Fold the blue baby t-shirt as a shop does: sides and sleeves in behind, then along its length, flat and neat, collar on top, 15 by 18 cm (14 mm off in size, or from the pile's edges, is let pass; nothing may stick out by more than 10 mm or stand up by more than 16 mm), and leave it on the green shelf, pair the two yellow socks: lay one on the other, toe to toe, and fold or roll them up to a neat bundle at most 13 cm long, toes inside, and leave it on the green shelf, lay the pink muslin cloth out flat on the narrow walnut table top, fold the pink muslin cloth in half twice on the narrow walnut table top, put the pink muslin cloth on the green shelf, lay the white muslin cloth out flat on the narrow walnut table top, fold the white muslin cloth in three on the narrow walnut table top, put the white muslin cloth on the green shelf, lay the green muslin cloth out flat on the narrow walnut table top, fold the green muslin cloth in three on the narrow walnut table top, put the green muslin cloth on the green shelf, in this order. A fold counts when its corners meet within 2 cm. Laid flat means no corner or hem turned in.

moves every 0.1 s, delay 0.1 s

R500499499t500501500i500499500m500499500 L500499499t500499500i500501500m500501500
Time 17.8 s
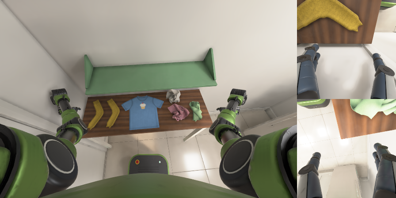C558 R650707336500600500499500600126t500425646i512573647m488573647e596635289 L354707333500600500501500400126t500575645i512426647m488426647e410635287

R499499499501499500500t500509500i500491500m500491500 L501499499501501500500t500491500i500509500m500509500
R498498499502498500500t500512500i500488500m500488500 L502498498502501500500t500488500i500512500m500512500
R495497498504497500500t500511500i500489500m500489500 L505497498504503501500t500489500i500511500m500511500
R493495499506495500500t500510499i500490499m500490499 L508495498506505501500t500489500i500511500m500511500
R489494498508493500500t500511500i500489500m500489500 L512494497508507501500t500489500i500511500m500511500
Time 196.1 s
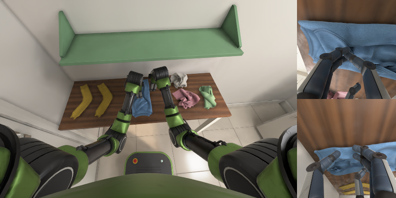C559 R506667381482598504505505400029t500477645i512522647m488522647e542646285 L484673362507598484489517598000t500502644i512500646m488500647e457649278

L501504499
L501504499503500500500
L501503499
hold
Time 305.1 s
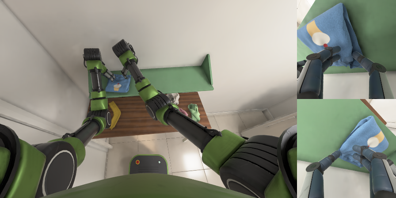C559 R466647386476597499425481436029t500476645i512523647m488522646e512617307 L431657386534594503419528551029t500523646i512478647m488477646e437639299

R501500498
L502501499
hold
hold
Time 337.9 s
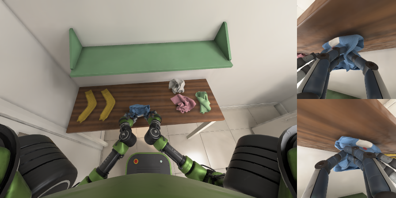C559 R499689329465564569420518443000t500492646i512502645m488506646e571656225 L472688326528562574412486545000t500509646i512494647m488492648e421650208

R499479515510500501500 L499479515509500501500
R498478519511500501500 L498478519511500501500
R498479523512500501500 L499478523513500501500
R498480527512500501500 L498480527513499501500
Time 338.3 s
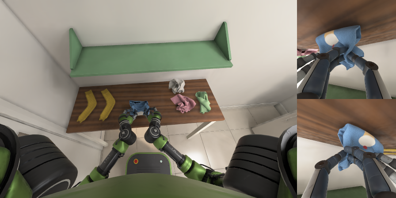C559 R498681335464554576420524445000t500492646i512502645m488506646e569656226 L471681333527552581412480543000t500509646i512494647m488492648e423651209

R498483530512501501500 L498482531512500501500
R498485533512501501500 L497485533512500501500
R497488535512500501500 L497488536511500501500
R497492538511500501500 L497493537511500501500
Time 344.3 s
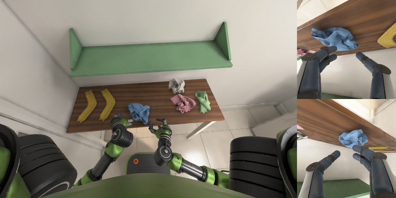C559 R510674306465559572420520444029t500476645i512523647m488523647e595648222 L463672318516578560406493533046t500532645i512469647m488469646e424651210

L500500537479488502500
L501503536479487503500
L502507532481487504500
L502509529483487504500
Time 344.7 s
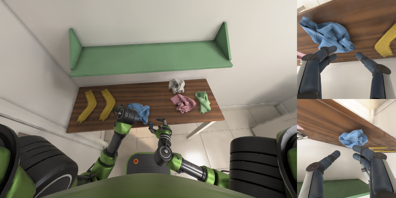C559 R510674306465559572420520444029t500476645i512523647m488523647e594648222 L463674330505591541402497520046t500532645i512469647m488469646e440658231

L501510523485489504500
L501510519488491503500
L501508513491493502500
L501506509494495502500
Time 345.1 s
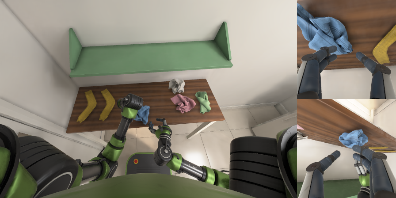C559 R510674306464559572420520444029t500476645i512523647m488523647e594648222 L463677335499596529401496511046t500532645i512469647m488469646e447658245

L500503505496497501500
hold
hold
hold
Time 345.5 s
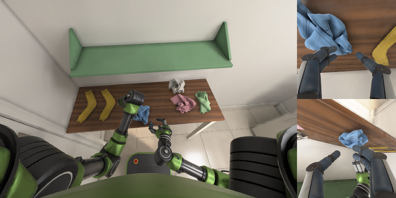C559 R510674306464559572420520444029t500476645i512523647m488523647e594648222 L463678337498597526400495509046t500532645i512469647m488469646e448658249

hold
hold
hold
L499499498
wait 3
L500500499501499499500t500496500i500504500m500504500
L499500499501499498500t500497500i500503500m500502500
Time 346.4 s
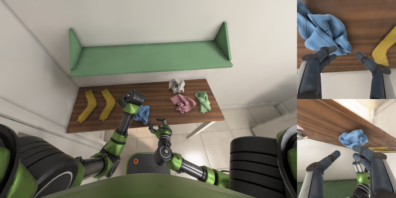C559 R510674306464559572420520444029t500476645i512523647m488523647e594648222 L463678337498597526400496509046t500532645i512469647m488469646e448658248

L498501499501498496500t500489498i500508499m500508499
L497501499501497494500t500498500i500502500m500502500
L497503499502495491500t500491498i500508499m500508499
L497504499502494489500t500503501i500499500m500499500
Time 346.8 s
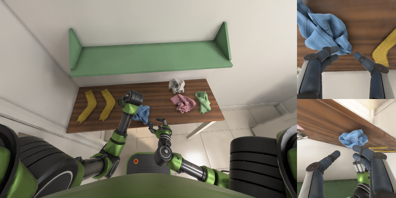C559 R510674306464559572420520444029t500476645i512523647m488523647e594648222 L463678337502596527400500506034t500525645i512474646m488474646e447658248

L497506499503493487500m500499501
L497508500503492485500m500497501
L497511500504492484500
L497513500504491484500
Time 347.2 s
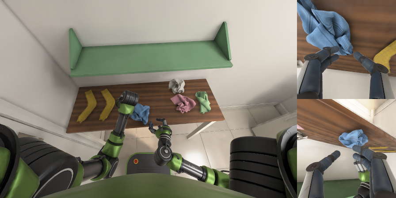C559 R510674306464559572420520444029t500476645i512523647m488523647e594648222 L462680337513594530401514499036t500527645i512474646m488474647e446658245

L498514500503492485500
R500500499 L499514501503492486500
L500516502
L501516504
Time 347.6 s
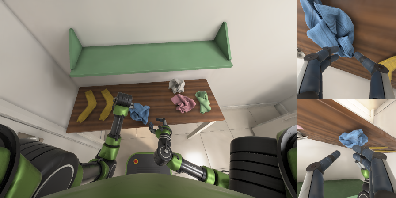C559 R510674306464559572420520444029t500476645i512523647m488523647e594648222 L462685337525590535405530491037t500528645i512474646m488474647e444658241

L502516504
L502514505
L502511504
L502508503
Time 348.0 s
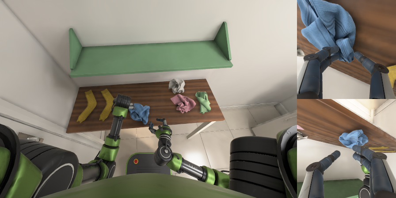C559 R510674306464559572420520444029t500476645i512523647m488523647e594648222 L463690339527589536406533489037t500528645i512474646m488474647e444658241

hold
hold
hold
hold
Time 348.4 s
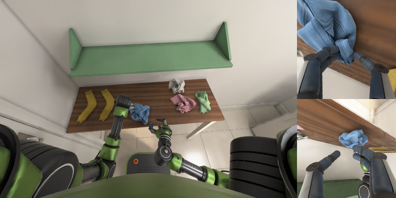C559 R510674306464559572420520444029t500476645i512523647m488523647e594648222 L463691340527589536406533490037t500528645i512474646m488474647e444658241

L499501500t500495500i500504500m500505500
L499502500
L498502500m500505500
Lt500495500i500504500m500505500
Lt500495500i500504500m500505500
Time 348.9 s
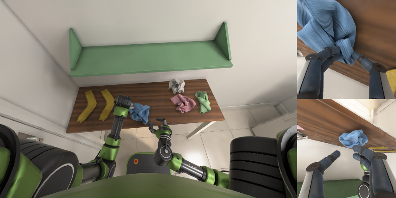C559 R510674306464559572420520444029t500476645i512523647m488523647e594648222 L463692340527589536406533490027t500522645i512477646m488479647e444658241

L500500499m500505500
Lt500495500i500504500m500505500
Lt500495500i500504500m500505500
Lt500495500i500504500m500505500
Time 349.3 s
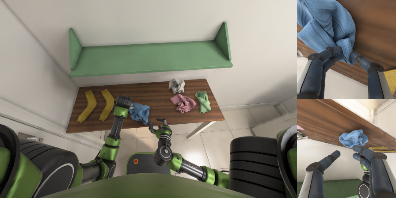C559 R510674306464559572420520444029t500476645i512523647m488523647e594648222 L463692340527589536406533490017t500517645i512482646m488485647e444658241

Lt500495500i500504500m500505500
Lt500495500i500504500m500505500
Lt500495500i500504500m500506500
Lt500495500i500504500m500506500
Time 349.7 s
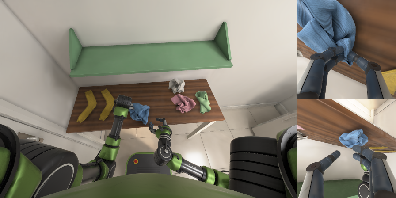C559 R510674306464559572420520444029t500476645i512523647m488523647e594648222 L463692340527589536406533490005t500510645i512487646m488491647e444658241

Lt500495500i500504500m500506500
Lt500495500i500504500m500506499
Lt500495500i500504500m500507499
Lt500494499i500505500
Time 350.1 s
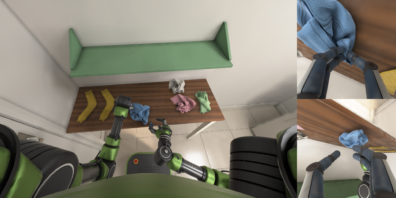C559 R510674306464559572420520444029t500476645i512523647m488523647e594648222 L463692340527589536406533490000t500507647i512490647m488494648e444658241

Lt500496499i500505500
Lt500498499i500505500m500503498
L499498499i500506500
L499494499i500506499
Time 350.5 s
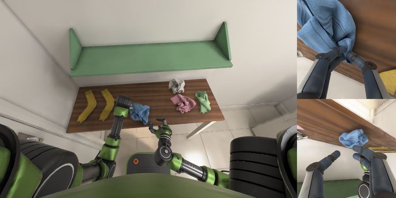C559 R510674306464559572420520444029t500476645i512523647m488523647e594648222 L463692340527589536406533490000t500508647i512494647m488494648e444658241

L498489499t500496498i500504499
L496482499t500488495i500507496m500509496
L495475499t500480490i500513493m500516493
L493468499t500474484i500518489m500521489
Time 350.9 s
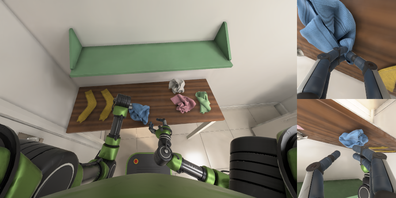C559 R510674306464559572420520444029t500476645i512523647m488523647e594648222 L462686340527589536406533490000t500507646i512495647m488494647e444658242

L492463498501502501500t500475485i500518490
L490460497505505503500
L490459495508509505500
L489459493510512507500
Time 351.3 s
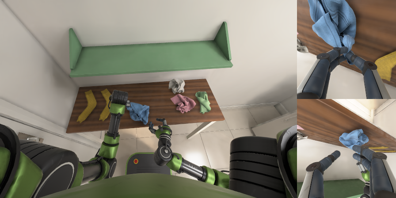C559 R510674306464559572420520444029t500476645i512523647m488523647e594648222 L459676339527588538405531495000t500506646i512495646m488494647e445658243

L489460491511514508500
L488461489511514508500
L488464488511514508500
L489468487511513508500
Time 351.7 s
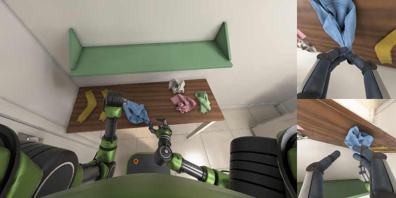C559 R510674306464559572420520444029t500476645i512523647m488523647e594648222 L456663337526586545403522513000t500506646i512495646m488494647e444658239

L490474487510512507500
L491479488509510506500
L493484490507508504500
L495489492505505503500
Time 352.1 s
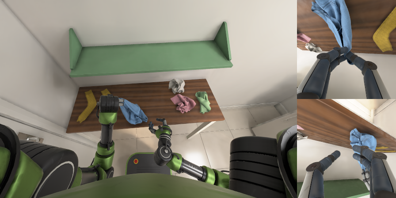C559 R510674306464559572420520444029t500476645i512523647m488523647e595648222 L453656333525583550404513526000t500506646i512496646m488494647e443658232

L497492495503504502500
hold
L499498498501501501500
hold
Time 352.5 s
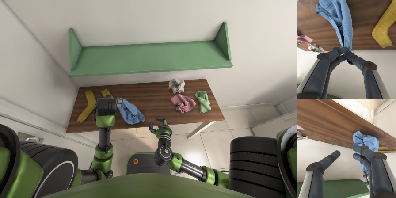C559 R510674306464559572420520444029t500476645i512523647m488523647e595648222 L452654332526582551405511530000t500506646i512496646m488494647e442658231

hold
hold
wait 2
R500496499e499497501 L500496500e500497500
R500490499e499491501 L500490499e500490500
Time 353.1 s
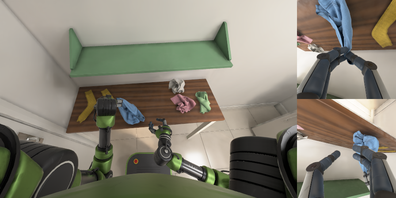C559 R510674306465559572420520444029t500476645i512523647m488523647e595647222 L452654332525582552405511530000t500506646i512496646m488494647e442658230

R500481499e499482501 L500481499e500482500
R500473500e499476501 L500473499e500476501
R500467499e499473501 L500466499e501473505
R500467499e499472501 L500467499e501472504
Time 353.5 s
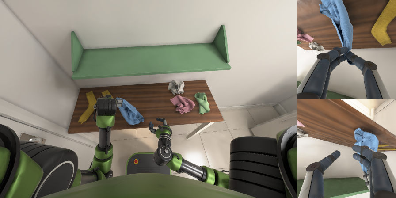C559 R515669308464559572420520444029t500476645i512523647m488523647e600643224 L457648334525582552405511529000t500506646i512496646m488494647e448653233

R500469499e499472501 L500469499e501472502
R500471500e499472501 L500472500e500472500
R500470500e499472501 L499470500e500472501
R500471499e499472501 L499470499e500472501
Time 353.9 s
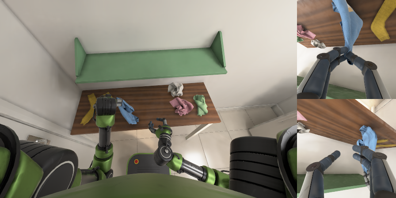C558 R508670310465559572420520444029t500476645i512523647m488523647e593645226 L451649336525582552405511529000t500506646i512496646m488494647e441655236

R500471499e500472501 L499471499e500472500
R500473499e500472501 L500473499e500472499
R500473499e500472501 L500473499e500472499
R500472499e499472501 L500472499e500472500
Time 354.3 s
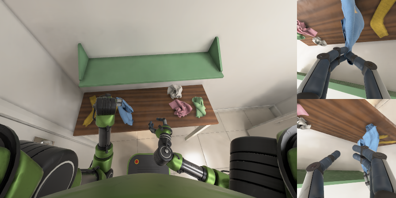C558 R509667313464559572420520444029t500476645i512523647m488523647e594643230 L451646340525582552405511529000t500506646i512496646m488494647e442653239

R500472499e499472501 L500472499e500472500
R500475499e499472501 L500475499e499472497
R499482499e500475500 L500482499e499474494
L500490499
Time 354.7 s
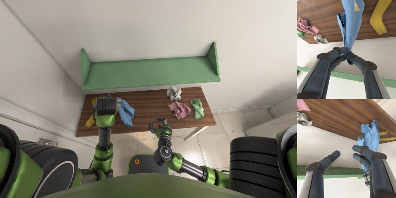C558 R511670312464559572420520444029t500476645i512523647m488523647e596644229 L453649339525582552405511529000t500506646i512496646m488494647e444655238

hold
hold
R500498500
hold
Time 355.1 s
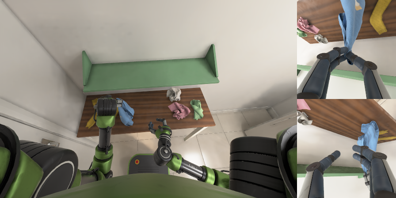C559 R509674310464559572420520443029t500476645i512523647m488523647e594648227 L451654337525582552405511529000t500506646i512496646m488494647e442658234

hold
hold
hold
R498502499500501501500t500494500i500506500m500506500
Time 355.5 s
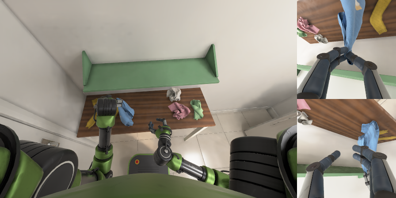C559 R509674310464559572420520443029t500476645i512523647m488523647e594647227 L451654336525582552405511529000t500506646i512496646m488494647e442658234

R495506499500502503500t500492500i500508500m500508500
R489511499501503505500i500508500
R484516500501503508500
R478521501501504511500t500498500m500502500
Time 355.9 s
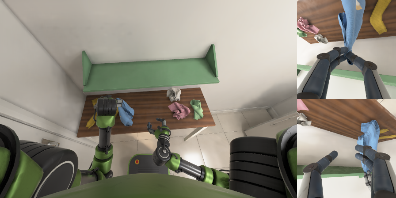C559 R506678311463557573417516446045t500468646i512531647m488530647e593649229 L451654337525582552405511529000t500506646i512496646m488494647e442658234

R473525502501505514500
R467528503502507516500
R463529504502508517500
R460528507502506515500
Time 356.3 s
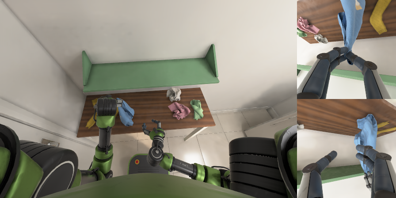C559 R497685312460549577413504452046t500468646i512531647m488531647e585652234 L451654336525582552405511529000t500506646i512496646m488494647e442658234

R458526509501504511500
R459522512
R462518514 L500499499
R467514515
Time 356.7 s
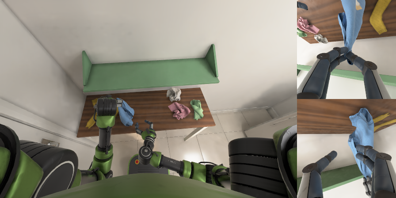C559 R484693315458545579411496455046t500468646i512531647m488531647e573656238 L451654336525582552405511529000t500506646i512496646m488494647e442658234

R473510514
R480507511
R485504507
hold
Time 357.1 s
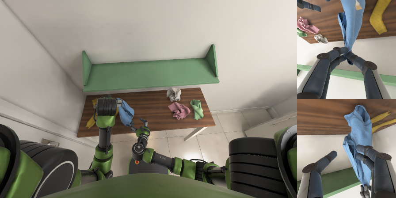C559 R476696320458545579411496455046t500468646i512531647m488531647e565657240 L451654336525582552405511529000t500506646i512496646m488494647e442658234

R496501501
R499500500
hold
hold
R500499499501500499500t500505500i500495500m500495500
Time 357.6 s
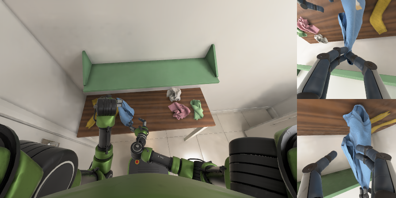C559 R475696320458545579411496455046t500468646i512531647m488531647e564658240 L451654336525582552405511529000t500506646i512496646m488494647e442658234

R500499499501499497500
R500500499502498494500t500505500i500495500m500495500
R500500499504496492500t500505500i500495500m500495500
R500500499505495489500t500503500i500498500m500498500
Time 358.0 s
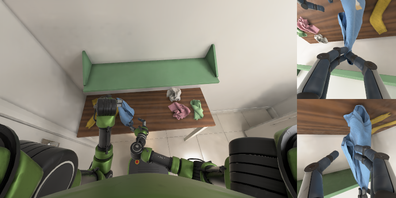C559 R475696320459545579412501453035t500473646i512526647m488525647e563658241 L451654336525582552405511529000t500506646i512496646m488494647e442658234

R500499499507493486500t500509497i500493498m500493498
R500500500508492483500t500503499i500498499m500498499
R500500500509491480500t500507498i500494499m500494499
R500501501509491479500t500499501i500501501m500500501
